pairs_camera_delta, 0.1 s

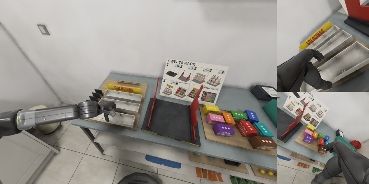R 491 208 245, 0 73 68, 38 -63 67, 96, tips 15 -12 123, 21 106 124, 4 106 125, -13 107 122, -28 104 102. L -175 138 639, 2 69 73, -22 71 -67, 78, tips 15 -1 125, 24 -94 126, 6 -93 125, -10 -40 66, -21 -39 60. Base. Camera 612, 0 -73 -68

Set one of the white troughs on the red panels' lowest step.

R: position x=+0 y=+0 z=+0 thumb thumb_x=+0 thumb_y=+0 thumb_z=+0 index index_x=+0 index_y=+0 index_z=+0 middle middle_x=+0 middle_y=+0 middle_z=+0 ring ring_x=+0 ring_y=+0 ring_z=+0 little little_x=+0 little_y=+0 little_z=+0 | L: position x=+0 y=+0 z=-1 rotation rx=+0.1 ry=+0.1 rz=+0.0 grip=+2 thumb thumb_x=+0 thumb_y=+1 thumb_z=+0 index index_x=+0 index_y=-1 index_z=+0 middle middle_x=+0 middle_y=-1 middle_z=+0 ring ring_x=+0 ring_y=+0 ring_z=+0 little little_x=+0 little_y=+0 little_z=+0 | base forward=+0 left=+0 turn_left=+0.0
